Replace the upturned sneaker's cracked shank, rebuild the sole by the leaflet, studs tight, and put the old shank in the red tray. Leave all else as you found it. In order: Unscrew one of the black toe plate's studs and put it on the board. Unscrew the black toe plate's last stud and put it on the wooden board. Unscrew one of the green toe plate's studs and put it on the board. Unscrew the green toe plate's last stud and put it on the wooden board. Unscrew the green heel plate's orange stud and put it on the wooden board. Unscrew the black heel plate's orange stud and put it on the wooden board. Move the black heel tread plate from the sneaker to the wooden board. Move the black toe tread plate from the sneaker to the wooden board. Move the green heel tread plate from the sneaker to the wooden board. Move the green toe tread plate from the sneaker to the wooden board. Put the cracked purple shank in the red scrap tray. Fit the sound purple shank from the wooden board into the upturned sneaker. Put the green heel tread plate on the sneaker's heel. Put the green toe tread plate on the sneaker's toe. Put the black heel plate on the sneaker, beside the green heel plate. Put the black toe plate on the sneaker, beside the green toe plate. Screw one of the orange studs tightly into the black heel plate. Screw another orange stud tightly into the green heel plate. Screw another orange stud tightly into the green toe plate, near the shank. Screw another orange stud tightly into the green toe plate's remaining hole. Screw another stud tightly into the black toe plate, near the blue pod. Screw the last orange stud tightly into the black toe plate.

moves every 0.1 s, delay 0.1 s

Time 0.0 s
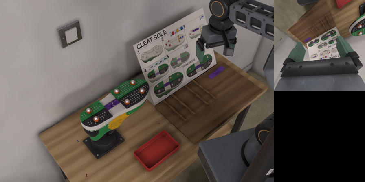C550 R561682437500600500404500472094e613627369

hold
B500500503
B500500512
B501500525
B501500537
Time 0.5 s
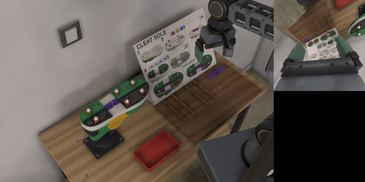C550 R560682435500600500405500470094e613627369

R499500500 B501500546
B502500555
B502500563
R500500500 B502500569
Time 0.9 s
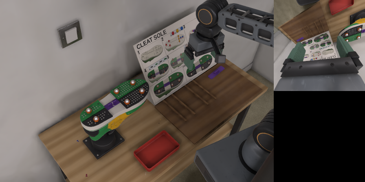C550 R549682427500600500410500456094e612627370

B502500573
B502500576
B502500577
B502500575
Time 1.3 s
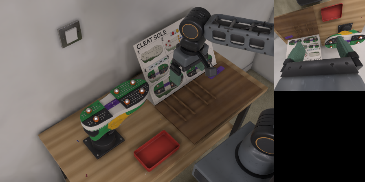C550 R535682412500600500423500437094e610627370

B502500571
R500500500 B502500566
B502500560
B502500551
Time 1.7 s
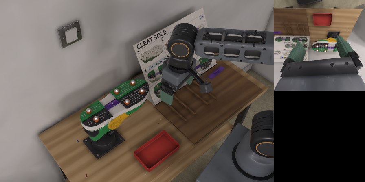C550 R526682395500600500438500422094e607627370

B501500541
R500500501 B501500530
B500500519
hold
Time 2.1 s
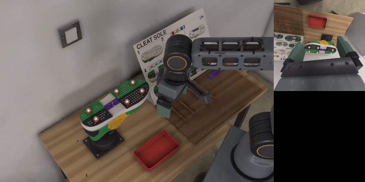C550 R522682385500600500447500415094e606627370

hold
R500500501
hold
hold
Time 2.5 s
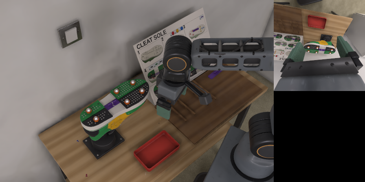C550 R522682385500600500448500415094e606627370

hold
R493505508500514500494
R485510516500529500484
R479513522500540500500
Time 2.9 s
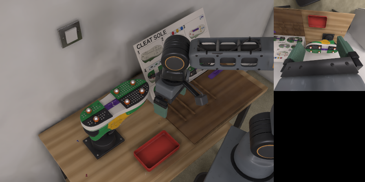C550 R520684387500600500436500424094e604627370

R476515526500547500474
R475516528500549500500
R474517528501550501473
R474517528501551501500
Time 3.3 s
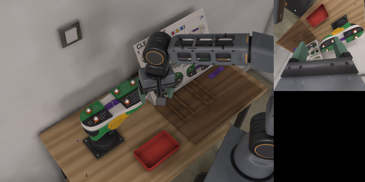C550 R510691399501600500401501484071e592627373

R474517527500551500481
R474517528500550500500
R474516528501550501489
R474516528501551501500
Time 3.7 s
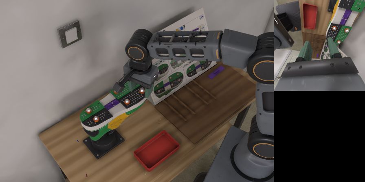C550 R498698411501600500419501559044e577630379

R475516527500549501493
R479514523500542501500
R484511518500532500500
R491506509500518500500
